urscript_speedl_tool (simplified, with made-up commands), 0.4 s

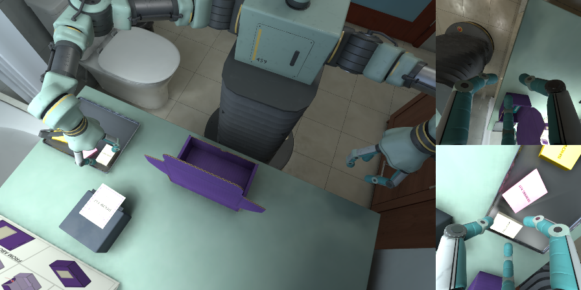R -315 696 281, 0 100 0, 42 0 91, 60, tips 0 -38 147, 33 19 147, -33 19 147. L 375 564 196, -20 98 -1, 35 6 -93, 44, tips 0 30 147, 26 -15 147, -26 -15 147. Base. Camera 745, 4 92 40, 100 -4 0

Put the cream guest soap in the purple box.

right: speedl(in_tool([0.000, 0.000, 0.024, 0.00, 0.00, 0.00]), a=5)
right: rq_move(148)
right: set_thumb([0.000, 0.000, 0.000])
right: set_index([0.000, 0.000, 0.000])
right: set_middle([0.000, 0.000, 0.000])
left: speedl(in_tool([0.000, 0.000, 0.000, 0.00, 0.00, 0.00]), a=5)
left: rq_move(177)
left: set_thumb([0.000, 0.000, 0.000])
left: set_index([0.000, 0.000, 0.000])
left: set_middle([0.000, 0.000, 0.000])
set_base([0.000, 0.000, 0.000])
